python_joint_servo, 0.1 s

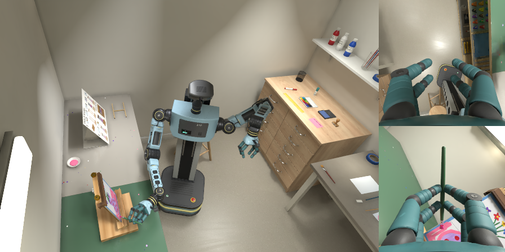R joints 40 5 -29 60 -70 -53 119, 742 -252 229, 86 -51 8, -33 -41 85, 1, tips 19 -7 131, 19 10 131, -19 9 130, -19 -8 130. L joints 32 131 3 119 -46 87 -50, 341 337 455, 31 0 -95, 26 -96 9, 36, tips 19 26 131, 19 -26 131, -19 -26 131, -19 26 131. Torso joints 699. Base. Camera 1331 -36 1589, -71 1 -70, -11 99 12
right.servo_j([0.701, 0.087, -0.511, 1.050, -1.227, -0.926, 2.081])
right.gripper.move(0.001)
right.move_thumb(0.019, -0.007, 0.131)
right.move_index(0.019, 0.010, 0.131)
right.move_middle(-0.019, 0.009, 0.130)
right.move_ring(-0.019, -0.008, 0.130)
left.servo_j([0.566, 2.279, 0.060, 2.085, -0.801, 1.512, -0.877])
left.gripper.move(0.036)
left.move_thumb(0.019, 0.026, 0.131)
left.move_index(0.019, -0.026, 0.131)
left.move_middle(-0.019, -0.026, 0.131)
left.move_ring(-0.019, 0.026, 0.131)
torso.move(0.699)
base.move(0.000, 0.000, 0.000)

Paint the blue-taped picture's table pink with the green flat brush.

right.servo_j([0.710, 0.097, -0.507, 1.027, -1.226, -0.908, 2.097])
right.gripper.move(0.000)
right.move_thumb(0.019, 0.019, 0.115)
right.move_index(0.018, -0.028, 0.102)
right.move_middle(-0.020, -0.029, 0.100)
right.move_ring(-0.020, 0.029, 0.100)
left.move_index(0.019, -0.027, 0.131)
left.move_middle(-0.019, -0.026, 0.132)
